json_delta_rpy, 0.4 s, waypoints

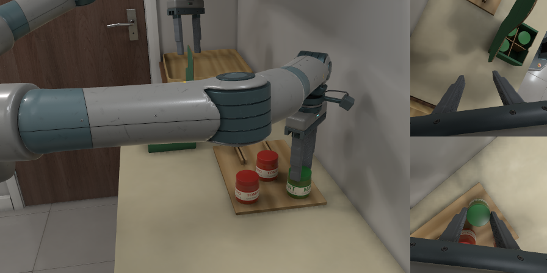R 743 -287 903, 0 0 -100, -90 -43 0, 54. L 743 318 1054, -8 -23 -97, -96 -25 14, 66. Base. Camera 144 -930 1455, 41 78 -47, 88 -47 -2

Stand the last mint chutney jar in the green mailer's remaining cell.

{"right": {"position": {"x": -23.2, "y": 26.4, "z": 72.1}, "rotation": {"roll": 0.0, "pitch": 0.1, "yaw": 1.5}, "grip": 0.34}, "left": {"position": {"x": 0.4, "y": -0.2, "z": -0.1}, "rotation": {"roll": -0.1, "pitch": 0.0, "yaw": 0.0}}, "base": {"forward": 0.0, "left": 0.1, "turn_left": 0.0}}
